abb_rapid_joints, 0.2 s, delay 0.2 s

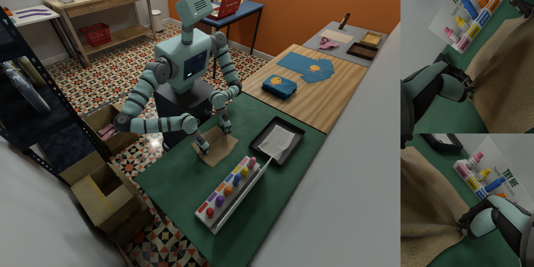R joints 23 73 -33 129 56 -77 81, 433 -287 42, 0 0 -100, 100 4 0, 2, tips 14 26 103, 18 39 105, 4 41 104. L joints 52 4 -56 100 49 -123 106, 426 -98 42, 0 0 -100, -99 16 0, 3, tips 15 -36 102, 18 -52 105, 4 -51 105. Torso joints 227. Base. Camera 777 -708 848, -42 48 -77, 74 67 1
T_ROB_R: MoveAbsJ [23.5,72.9,-33.0,129.2,56.2,-77.0,80.9], vmax, fine, tool0;
T_ROB_R: g_MoveTo 1.5;
T_ROB_R: Set_thumb [13.6,25.9,103.4];
T_ROB_R: Set_index [18.0,39.1,104.5];
T_ROB_R: Set_middle [4.0,40.9,104.0];
T_ROB_L: MoveAbsJ [52.1,3.9,-56.1,100.0,48.8,-123.1,106.5], vmax, fine, tool0;
T_ROB_L: g_MoveTo 2.8;
T_ROB_L: Set_thumb [14.5,-36.3,101.7];
T_ROB_L: Set_index [18.5,-52.2,104.9];
T_ROB_L: Set_middle [4.3,-51.1,105.1];
Set_torso [226.8];
Set_base [0.0,0.0,0.0];

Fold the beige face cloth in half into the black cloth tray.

T_ROB_R: MoveAbsJ [24.7,75.0,-31.7,130.6,59.8,-78.2,81.5], vmax, fine, tool0;
T_ROB_R: g_MoveTo 0.0;
T_ROB_R: Set_thumb [15.6,51.9,93.4];
T_ROB_R: Set_index [14.6,21.0,94.4];
T_ROB_R: Set_middle [4.0,32.9,100.0];
T_ROB_L: MoveAbsJ [52.4,2.8,-53.6,101.3,51.0,-127.3,106.6], vmax, fine, tool0;
T_ROB_L: g_MoveTo 0.0;
T_ROB_L: Set_thumb [15.5,-53.5,93.4];
T_ROB_L: Set_index [16.4,-35.2,98.0];
T_ROB_L: Set_middle [4.2,-41.8,100.8];
Set_base [0.0,0.1,0.0];
